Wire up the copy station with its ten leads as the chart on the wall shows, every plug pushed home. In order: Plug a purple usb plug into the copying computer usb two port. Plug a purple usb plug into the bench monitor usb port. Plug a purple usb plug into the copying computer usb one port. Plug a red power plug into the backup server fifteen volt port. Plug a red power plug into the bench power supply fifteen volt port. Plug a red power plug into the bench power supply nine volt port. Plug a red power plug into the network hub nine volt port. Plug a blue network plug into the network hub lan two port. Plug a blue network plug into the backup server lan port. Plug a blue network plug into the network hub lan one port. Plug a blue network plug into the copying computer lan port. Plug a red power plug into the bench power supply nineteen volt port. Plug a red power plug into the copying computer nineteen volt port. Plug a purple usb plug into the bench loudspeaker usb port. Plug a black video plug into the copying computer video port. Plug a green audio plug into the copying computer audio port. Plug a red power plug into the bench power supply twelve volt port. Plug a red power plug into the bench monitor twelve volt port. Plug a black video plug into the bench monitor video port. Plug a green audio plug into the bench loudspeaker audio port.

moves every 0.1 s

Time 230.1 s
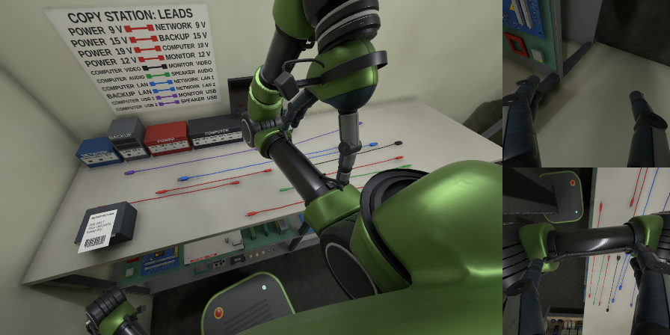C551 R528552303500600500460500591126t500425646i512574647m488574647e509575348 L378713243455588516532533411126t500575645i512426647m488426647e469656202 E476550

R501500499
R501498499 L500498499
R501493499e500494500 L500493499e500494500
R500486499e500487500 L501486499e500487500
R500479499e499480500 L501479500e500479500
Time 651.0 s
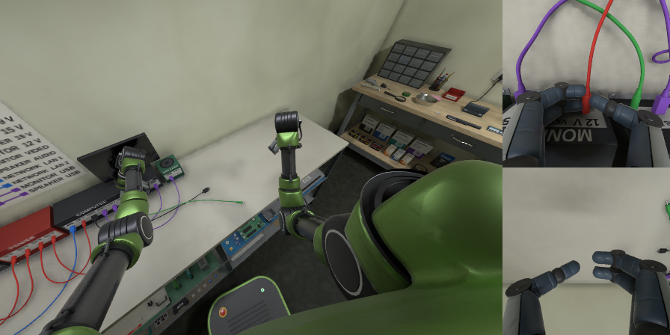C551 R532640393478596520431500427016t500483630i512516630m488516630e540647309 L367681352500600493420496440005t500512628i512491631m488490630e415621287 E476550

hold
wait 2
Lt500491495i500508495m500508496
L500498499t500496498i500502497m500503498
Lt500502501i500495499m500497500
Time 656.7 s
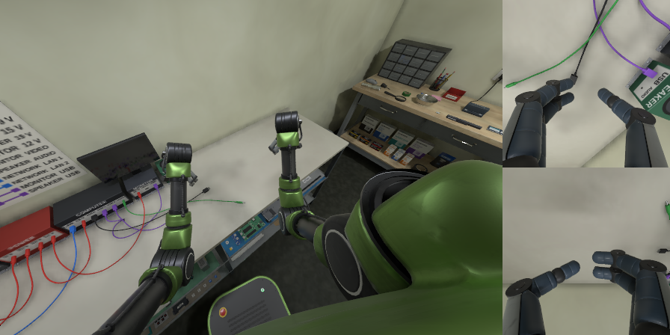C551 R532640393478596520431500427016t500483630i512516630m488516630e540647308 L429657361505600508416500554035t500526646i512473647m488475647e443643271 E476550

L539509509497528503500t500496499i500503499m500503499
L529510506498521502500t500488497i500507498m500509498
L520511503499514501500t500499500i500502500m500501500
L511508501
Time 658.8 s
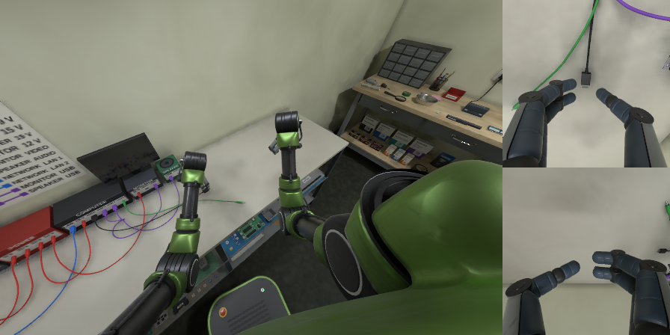C551 R532640393478596520431500427016t500483630i512516630m488516630e540647308 L441672364504600503435500576029t500523646i512478647m488478647e447645268 E476550

L499542499
L500533499
L500525498
L500515498
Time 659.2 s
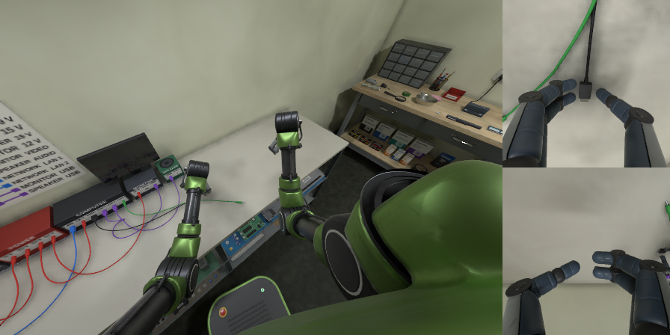C551 R532640393478596520431500427016t500483630i512516630m488516630e540647308 L441683364504600503435500576029t500523646i512478647m488478647e447647265 E476550

L500509498
hold
L499501499
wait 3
L500500500t500496500i500504500m500504500
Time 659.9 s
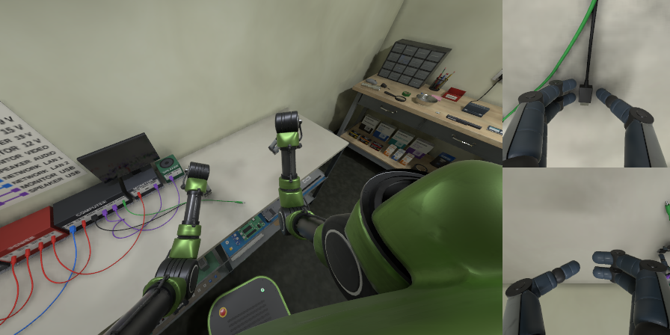C551 R532640393478596520431500427016t500483630i512516630m488516630e540647308 L441685364504600503435500576029t500523646i512477646m488478647e447647264 E476550

Lt500495500i500505500m500505500
Lt500495500m500505500
Lt500495500i500505500m500505500
Lt500495500i500504500m500505500
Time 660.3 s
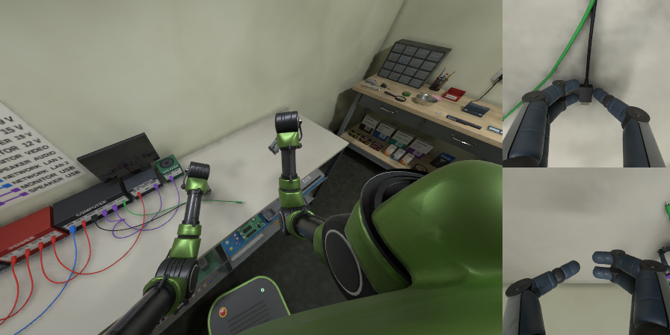C551 R532640393478596520431500427016t500483630i512516630m488516630e540647308 L441685365504600503435500576019t500518646i512482646m488482647e447647265 E476550

Lt500495500i500504500m500505500
L500500499t500498499i500501500m500502499
Lt500494497i500504498m500504498
Lt500490495i500507497m500507496
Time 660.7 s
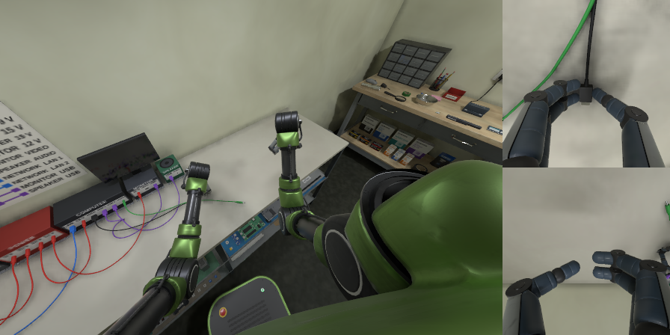C551 R532640393478596520431500427016t500483630i512516630m488516630e540647308 L441685365504600503435500576016t500517645i512483646m488484647e447647265 E476550

Lt500489495i500508497m500509497
Lt500490496
Lt500491497
Lt500495498i500506498m500506498
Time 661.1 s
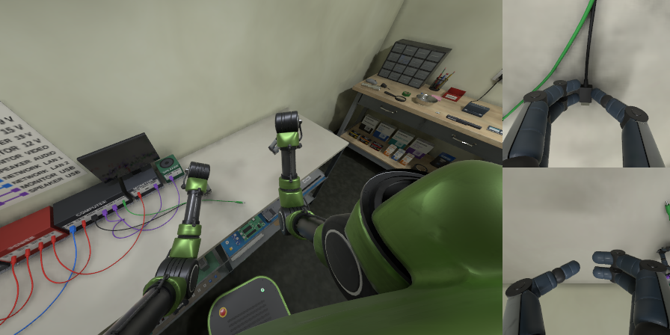C551 R532640393478596520431500427016t500483630i512516630m488516630e540647308 L441685365504600503435500576015t500515645i512483646m488484647e447647265 E476550

hold
Lt500494498
Li500505499
hold
hold
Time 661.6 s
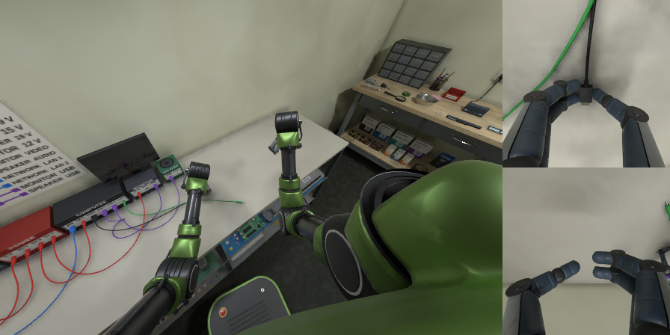C551 R532640393478596520431500427016t500483630i512516630m488516630e540647308 L441685365504600503435500576016t500516645i512483646m488484646e447647265 E476550

L499491498500499500500
L497481498500497500500
L490467496500491500500
L483458494500483500500
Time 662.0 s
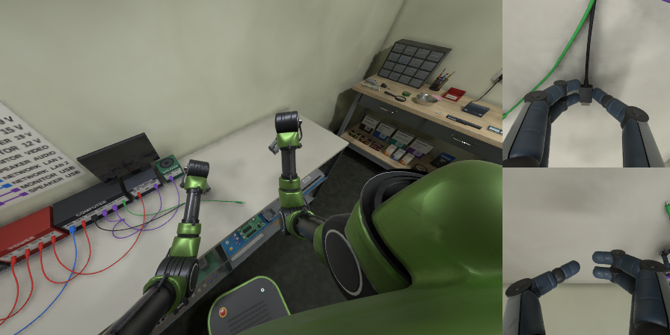C551 R532640393478596520431500427016t500483630i512516630m488516630e540647308 L440680364504600503433500574016t500516645i512483646m488484646e447647265 E476550

L474456490500474499500
L467458487501468499500
L461466486503464498500t500492498i500507498m500507498
L457474484505463497500t500491497i500508497m500508497
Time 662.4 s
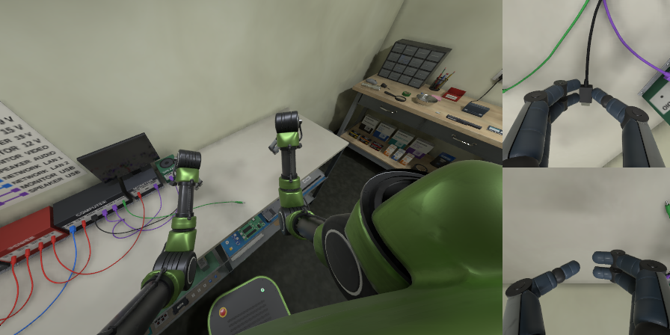C551 R532640393478596520431500427016t500483630i512516630m488516630e540647308 L432668362504600505416500554016t500516645i512483646m488484646e445644269 E476550

L453482484506462497500
L451486483508462497500
L449490482509463497500
L447492480510463498500
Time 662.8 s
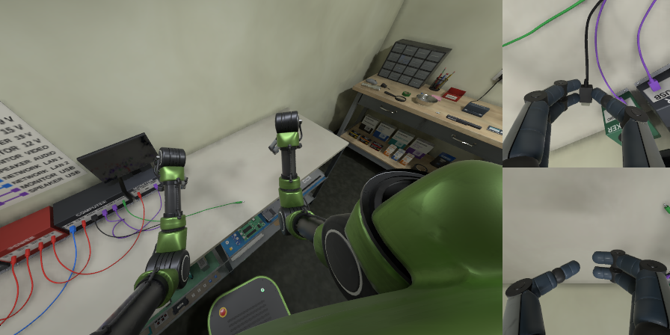C551 R532640393478596520431500427016t500483630i512516630m488516630e540647308 L415662357503599516400502510015t500516645i512484646m488484646e440644269 E476550

L445495479510463498500
L443498478510463499500
L440503480507463499500
L439509484503464499500t500492498i500507498m500507498
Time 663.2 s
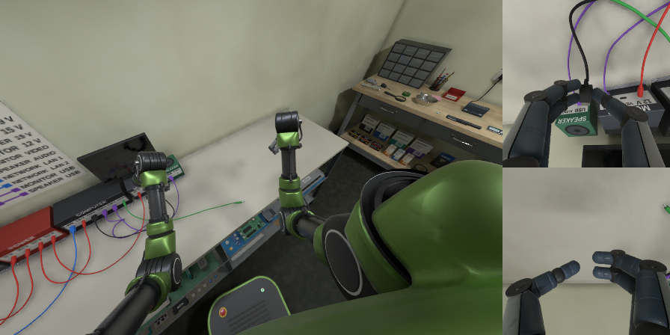C551 R532640393478596520431500427016t500483630i512516630m488516630e540647308 L397661351496596527405505469015t500516645i512484646m488484646e434646266 E476550

L445520495495471497500t500494498i500505498m500505498
L455531506487480495500
L467533513484489494500
L477530514485495494500t500493497i500506498m500506498
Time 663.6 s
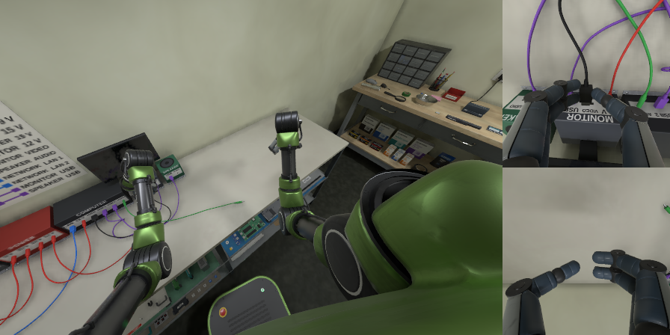C551 R532640393478596520431500427016t500483630i512516630m488516630e540648308 L381669351495599516417504444016t500516645i512483646m488484646e426639274 E476550

L485522512490498495500t500492497i500507498m500507498
L490514509494500497500t500491496i500508497m500508497
L494507504t500491497
Lt500493498i500507498m500507498
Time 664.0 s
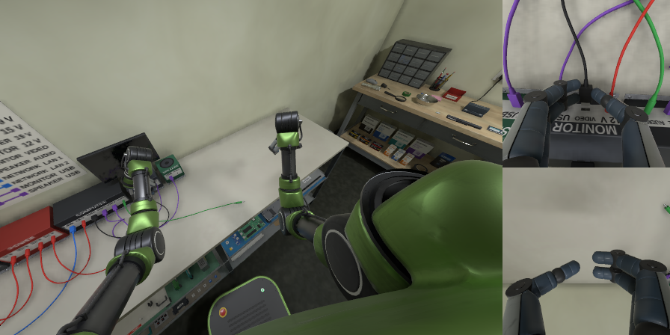C551 R532640393478596520431500427016t500483630i512516630m488516630e540648308 L377676354499600506418503442015t500516645i512484646m488484646e422632280 E476550

Lt500495498i500506498m500506498
hold
Lt500494498
L500499499
hold
L500499499
L500499500
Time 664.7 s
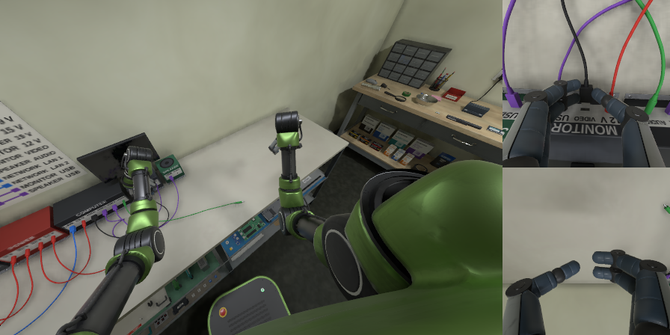C551 R532640393478596520431500427016t500483630i512516630m488516630e540647308 L377676354499600506418503443016t500516645i512484646m488484646e422631280 E476550

hold
hold
hold
L500499500498500499500
